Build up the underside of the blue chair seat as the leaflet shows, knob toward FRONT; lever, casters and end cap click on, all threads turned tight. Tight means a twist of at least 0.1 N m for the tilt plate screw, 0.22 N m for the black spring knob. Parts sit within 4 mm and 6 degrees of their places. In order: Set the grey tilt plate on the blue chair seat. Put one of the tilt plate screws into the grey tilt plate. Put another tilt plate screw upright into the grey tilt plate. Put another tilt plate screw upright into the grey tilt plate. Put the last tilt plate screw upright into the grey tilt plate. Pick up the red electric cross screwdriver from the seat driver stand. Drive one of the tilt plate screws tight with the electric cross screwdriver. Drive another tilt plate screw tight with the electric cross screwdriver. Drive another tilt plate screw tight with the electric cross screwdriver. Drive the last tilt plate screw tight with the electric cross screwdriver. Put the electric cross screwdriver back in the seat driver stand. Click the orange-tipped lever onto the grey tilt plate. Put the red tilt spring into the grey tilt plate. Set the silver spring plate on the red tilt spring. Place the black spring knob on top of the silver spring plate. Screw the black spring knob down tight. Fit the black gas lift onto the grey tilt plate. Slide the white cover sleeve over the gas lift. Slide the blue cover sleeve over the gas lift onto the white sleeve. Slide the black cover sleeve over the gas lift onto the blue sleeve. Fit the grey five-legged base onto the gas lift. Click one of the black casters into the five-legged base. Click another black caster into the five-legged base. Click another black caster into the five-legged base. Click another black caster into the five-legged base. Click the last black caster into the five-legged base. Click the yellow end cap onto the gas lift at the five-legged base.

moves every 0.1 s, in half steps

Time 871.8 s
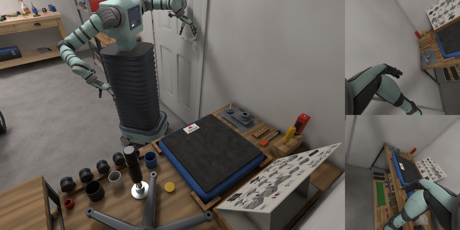C539 R400642469500600500596500471081t513490603i518589604m503590605e334589531 L521588576500600500404500529081t513510603i518411604m503411605e513555656

R499496502 L499498502
R502498501
R511504503503502497500
R528512505509504494500e516522491
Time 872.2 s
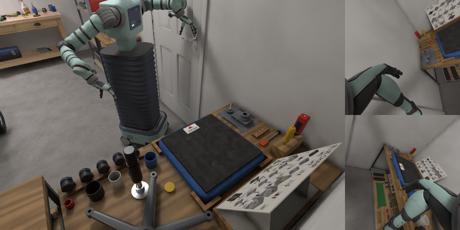C539 R403643470502600502595499470081t513490603i518589604m503590605e334590531 L521588576500600500404500529081t513510603i518411604m503411605e513555656

R547520506512506491500e529536484
R568528506517508487500e540546479
R592532510523508486500e554554471
R612532515529508484500e569560465
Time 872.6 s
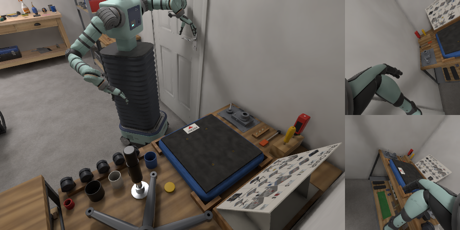C539 R420650472512598518593495464081t513490603i518589604m503590605e343600526 L521588576500600500404500529081t513510603i518411604m503411605e513555656

R634528520533508483500e585562463
R655522529533506485500e601560460
R671512537536502486500e617554458
R686502551534496487500e630548461
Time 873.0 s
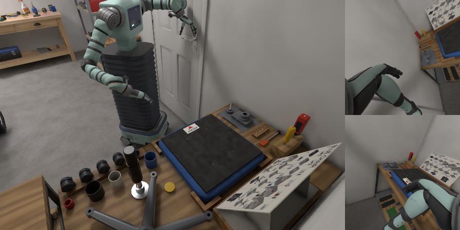C539 R451655478522589540592496460081t513490603i518589604m503590605e366613517 L521588576500600500404500529081t513510603i518411604m503411605e513555656

R696496580523482492500e643540468
R701490609509468495500e655528477
R698476629501458496500
R684458637493456496500
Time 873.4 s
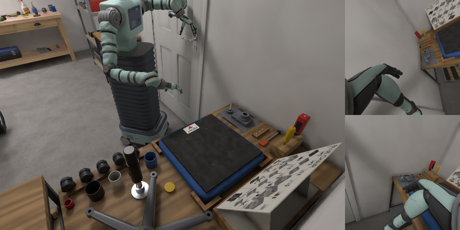C539 R500652505512583554599496485081t513490603i518589604m503590605e400619511 L521588576500600500404500529081t513510603i518411604m503411605e513554656

R668444637485456498500e659474497
R648434634477458498500e653456500
R626428621470462498500e641446508
R608424610468466496500e628438515
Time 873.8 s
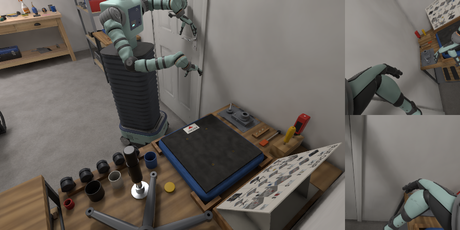C539 R531638532497592539598496517081t513490603i518589604m503590605e434610512 L521588576500600500404500529081t513510603i518411604m503411605e513554656

R590424594467470494500e611432520
R573428580465476493500e593430523
R558434563467482492500e576434521
R545442550471486493500e562440521
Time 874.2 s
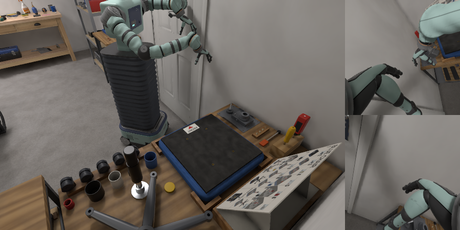C539 R547624548497599514594498535081t513490603i518589604m503590605e455595516 L521588576500600500404500529081t513510603i518411604m503411605e513554656

R533452539476488494500e549450520
R522462527480490495500e536462517
R513474517484492496500e522476513
R505486509e512488507
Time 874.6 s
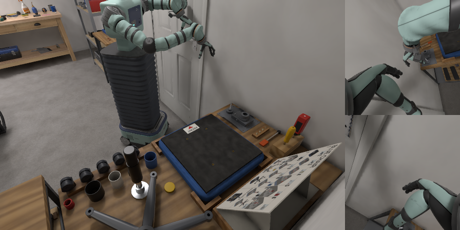C539 R552618552499600501591500541081t513490603i518589604m503590605e463586520 L521588576500600500404500529081t513510603i518411604m503411605e513554656

hold
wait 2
L499496502
hold
R497494503
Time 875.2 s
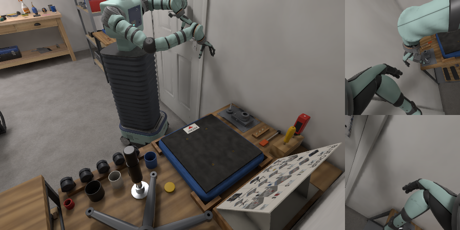C539 R552618553500600500591500541081t513490603i518589604m503590605e463586520 L521588576500600500404500529081t513510603i518411604m503411605e513554656

hold
R497494503
R497496503
hold
L496496499
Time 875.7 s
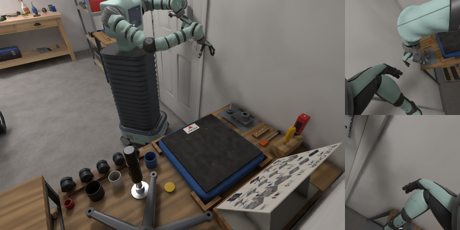C539 R552617553500600500591500541081t513490603i518589604m503590605e463586519 L521588576500600500404500529081t513510603i518411604m503411605e513554656

L492482488
L488464470
L481446453
L479436444
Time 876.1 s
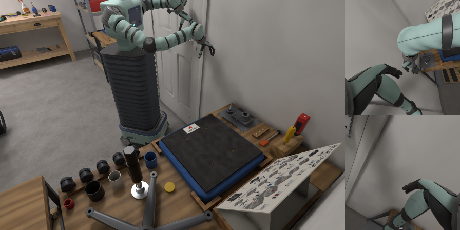C539 R552617553500600500591500541081t513490603i518589604m503590605e463586519 L519579568500600500404500529081t513510603i518411604m503411605e512548649

L481446453
L488462470
L494480487
hold
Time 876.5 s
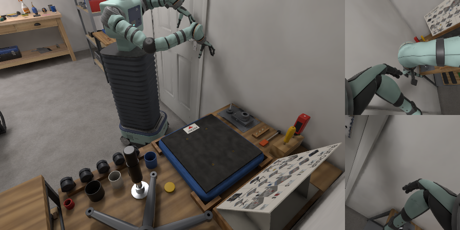C539 R552617553500600500591500541081t513490603i518589604m503590605e463586519 L517573562500600500404499529081t513510603i518411604m503411605e508542641

L499496504
hold
hold
hold
L497496503
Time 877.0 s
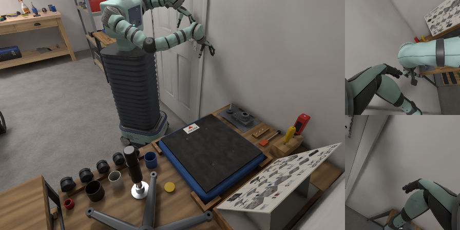C539 R552617553500600500591500541081t513490603i518589604m503590605e463586519 L517573562500600500404500529081t513510603i518411604m503411605e508542641

L495494503
hold
hold
hold
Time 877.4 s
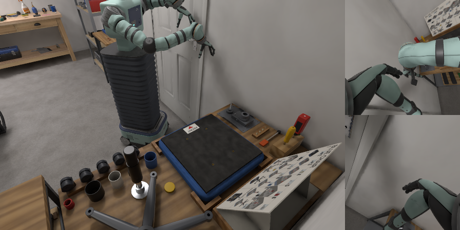C539 R552617553500600500591500541081t513490603i518589604m503590605e463586519 L517573562500600500404500529081t513510603i518411604m503411605e508542641

B502497500
B507489501
B513480502
B519472502
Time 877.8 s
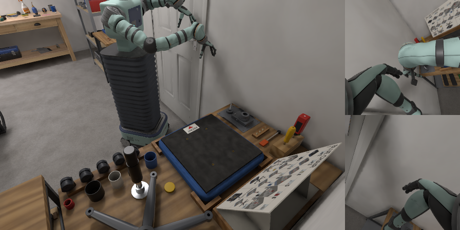C539 R554617548500600500591500542081t513490603i518589604m503590605e465586515 L519572557500600499404500528081t513510603i518411604m503411605e510542636

B524465502
B529458503
B532453503
B534449503
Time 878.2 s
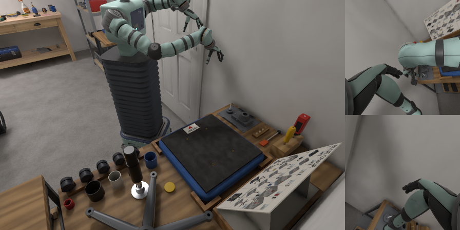C539 R562617525499600500591500542081t513490603i518589604m503590605e472586494 L527573534500600500404500528081t513510603i518411604m503411605e516542616

B535447504
B536446504
B536447504
B535449504
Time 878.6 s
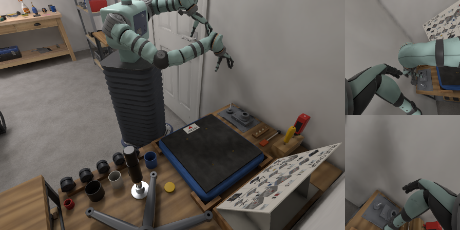C539 R571617499500600501590500543081t513490603i518589604m503590605e482586467 L536573507500600500404500526081t513510603i518411604m503411605e525542590

B532453503
B529458502
B525464502
B519471502
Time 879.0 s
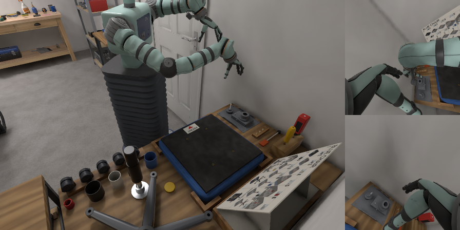C539 R579618480499600501590500544081t513490603i518589604m503590605e491586446 L544573487500600500403500526081t513510603i518411604m503411605e532542569

B514479502
B508487501
hold
L496496509
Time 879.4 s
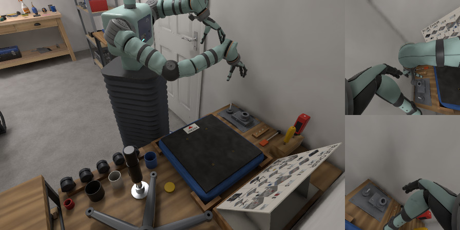C539 R581617475500600501590500544081t513490603i518589604m503590605e493586439 L545573483500600500403500525081t513510603i518411604m503411605e535541563

hold
hold
hold
hold
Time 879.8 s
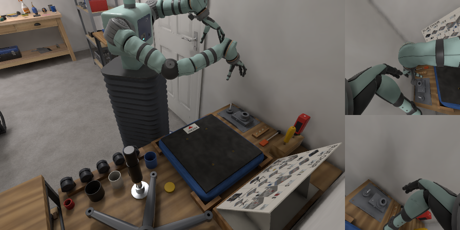C539 R581617476500600500590500544081t513490603i518589604m503590605e493586439 L545573483500600500403500525081t513510603i518411604m503411605e534542562

hold
hold
hold
hold
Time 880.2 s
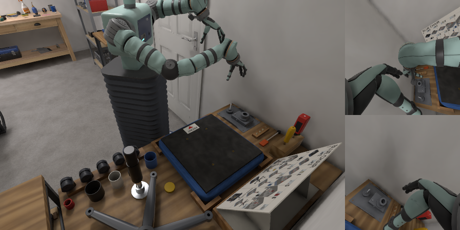C539 R581617475500600500590500544081t513490603i518589604m503590605e493586439 L545573483500600500403500525081t513510603i518411604m503411605e534542562

R499498502 L499498502
R498504501e503506503 L499506502e501500502
R498514501e504518501 L499516502e501496504
R499526502e506530498 L501524502e503504503
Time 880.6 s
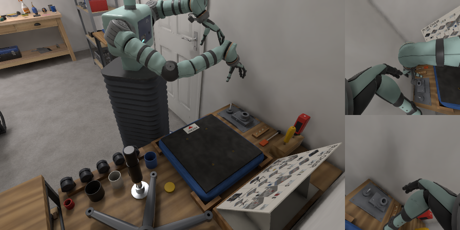C539 R581620475499600500590500544081t513490603i518589604m503590605e493588439 L545576483500600500403500525081t513510603i518411604m503411605e534541563

R499534502e507538496 L501530502e504514501
R499540502500500500500e507542494 L501538502e506518500
R498546501e505548495 L499546502e506524500
R498542501e507546496 L496542501501500502500e508526500
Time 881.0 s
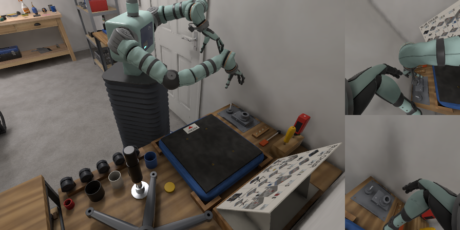C539 R581631475499600501590500544081t513490603i518589604m503590605e494598437 L546586483499600500403499526081t513510603i518411604m503411605e536545563

R499536502e509542494 L499534502e508526498
R499534502500500500500e509542494 L499534502e508528500
R497536503e509544494 L499538502e510530497
R498534501e509542494 L499534502e510528497
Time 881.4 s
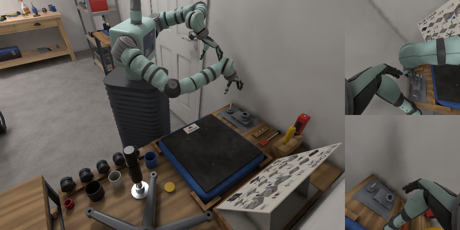C539 R581640475499600501590501544081t513490603i518589604m503590605e495608435 L546595483499600500403499525081t513510603i518411604m503411605e537551563

R498536501e509542494 L499534502e510528497
R499536502e509542494 L499534502e510528497
R499534502e511542493 L499534502e510528497
R496534501501500502500e510542491 L497534503e510530497
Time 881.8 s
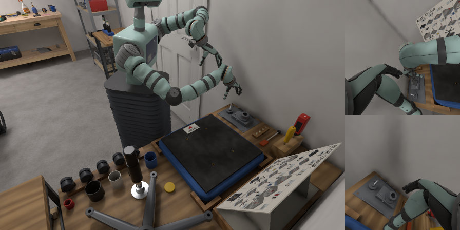C539 R581649475499600501590501544081t513490603i518589604m503590605e496617433 L546604483499600500403499525081t513510603i518411604m503411605e539556563

R496532501e510542491 L496532501e510530497
R499532502e512542491 L498532501e510530497
R499534502e511544489 L499536502e512530497
R499538502e511546489 L499538502e512532497
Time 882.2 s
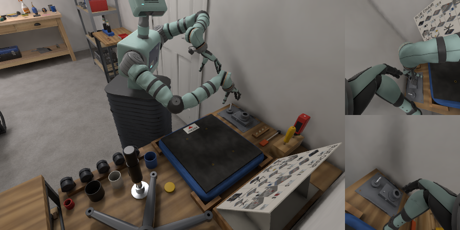C539 R581657475498600501590501544081t513490603i518589604m503590605e498627430 L546613483499600500403499525081t513510603i518411604m503411605e541562562

R499538502e511546489 L499536502e512532497
R498534501e511546489 L499534502e512530497
R499534502e511546489 L497536503e510530497
R497536503e513544488 L497536503e509528495
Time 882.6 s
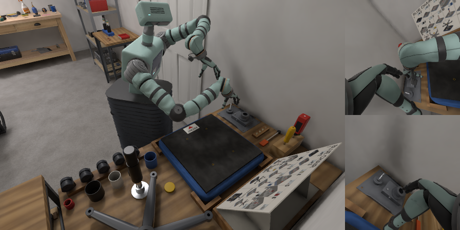C539 R581665475498600501590501544081t513490603i518589604m503590605e500638427 L546620483499600500403499526081t513510603i518411604m503411605e543568561

R496534501e513544486 L499534502e509528495
R499532502e515542486 L496534501e509528495
R499530502499500498500e516542483 L496532501e507524496
R499526502e516540483 L497526503e504522499
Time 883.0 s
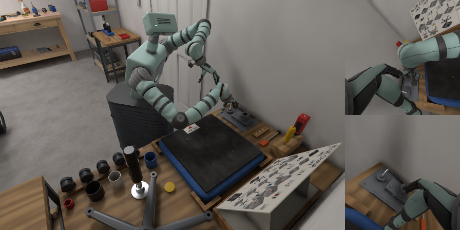C539 R581674475499600501590501544081t513490603i518589604m503590605e503647423 L546629483499600500403499526081t513510603i518411604m503411605e545573560

R498516501e518530483 L497516503499500498500e502516499
Re511514489 L497506503e496504501
R497496503 L495498503e494494502
R497494503499500498500
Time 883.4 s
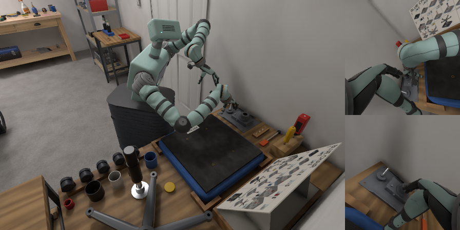C539 R581675475500600501590500544081t513490603i518589604m503590605e505651420 L545631483500600500403500526081t513510603i518411604m503411605e543573560

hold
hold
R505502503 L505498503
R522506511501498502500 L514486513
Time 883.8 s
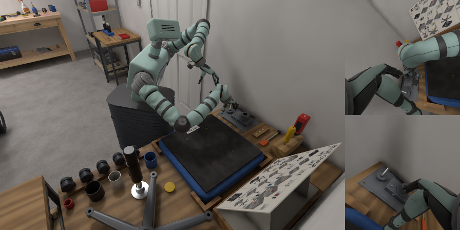C539 R582676476500600501590500544081t513490603i518589604m503590605e505651420 L546630484500600500403500526081t513510603i518411604m503411605e543573561

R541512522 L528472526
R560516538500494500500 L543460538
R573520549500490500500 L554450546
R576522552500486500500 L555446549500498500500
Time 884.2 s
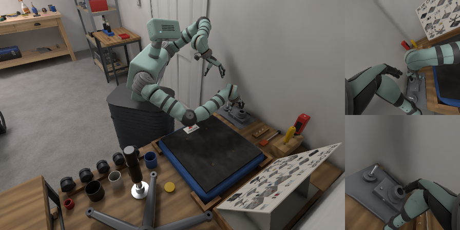C539 R594679483498600501587501548081t513490603i518589604m503590605e514650432 L555623491500600500403500526081t513510603i518411604m503411605e545572571

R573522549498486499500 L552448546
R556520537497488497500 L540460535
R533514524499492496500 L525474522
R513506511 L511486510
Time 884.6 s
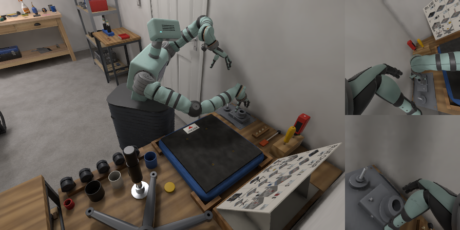C539 R607684491499600500583501556081t513490603i518589604m503590605e523647446 L564614499499600500403499525081t513510603i518411604m503411605e545572580

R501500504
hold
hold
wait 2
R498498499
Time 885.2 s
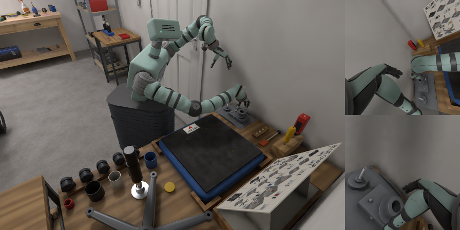C539 R607684491499600500583500556081t513490603i518589604m503590605e523648447 L565614499500600500403500525081t513510603i518411604m503411605e545572580

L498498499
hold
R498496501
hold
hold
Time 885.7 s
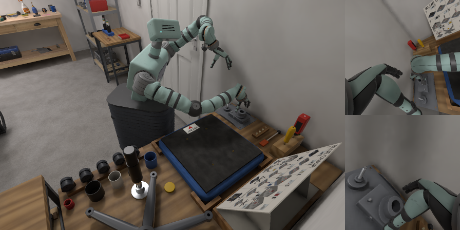C539 R608684491499600500583500556081t513490603i518589604m503590605e523647447 L565614499500600500403500525081t513510603i518411604m503411605e545572580

R486498525
R477498546
R482496534
hold
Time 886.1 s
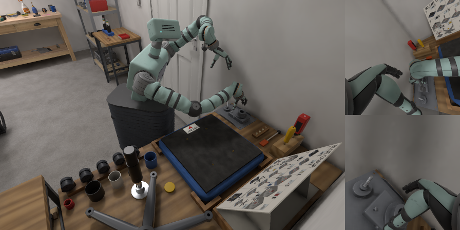C539 R605684498500600500583500556081t513490603i518589604m503590605e523649448 L565614499500600500403500525081t513510603i518411604m503411605e545572580

R496498501500500500500
hold
R498502501
R498522501
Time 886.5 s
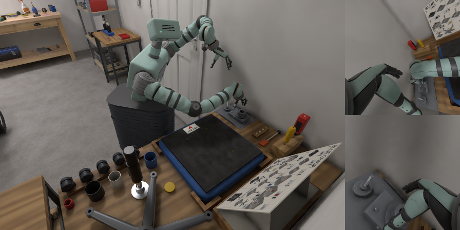C539 R605686497500600500583500556081t513490603i518589604m503590605e523649448 L565614499500600500403500525081t513510603i518411604m503411605e545572580

R496546501
R496552501
R498548499499502498500
R498542499
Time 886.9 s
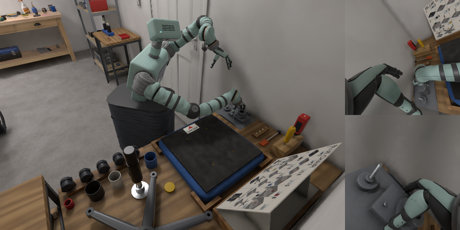C539 R605697497500600500583500556081t513490603i518589604m503590605e521654450 L565614499500600500403500525081t513510603i518411604m503411605e545572580

R498534501
R498524501
R496516501
hold
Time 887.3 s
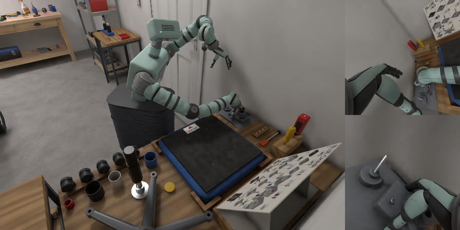C539 R605702497500600500583500556081t512488603i518590604m503590605e520656452 L564614499500600500403500525081t513510603i518411604m503411605e545572580

hold
R498502501t501503501i500498501
Ri500497501
Rm500497500
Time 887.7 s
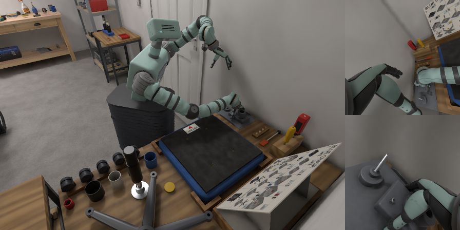C539 R605703497500600500583500556081t513488603i518590604m503590605e520656452 L565614499500600500403500525081t513510603i518411604m503411605e546572580

Rt500502501i500498501m500495500
Rm500495500
Rm500495500
Ri500498501m500495500
Rm500499500
Rt500521505i500486504m500494500
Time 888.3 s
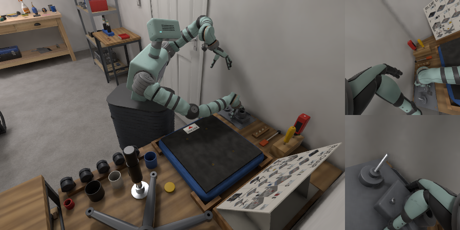C539 R605703497500600500583500556081t513487602i518591604m503584605e520656452 L565614499500600500403500525081t513510603i518411604m503411605e546572580

Rt501541504i499474505m500488500
Rt502556498i499464503m500482499
Rm500481499
hold
Rm500480498
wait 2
R498498501
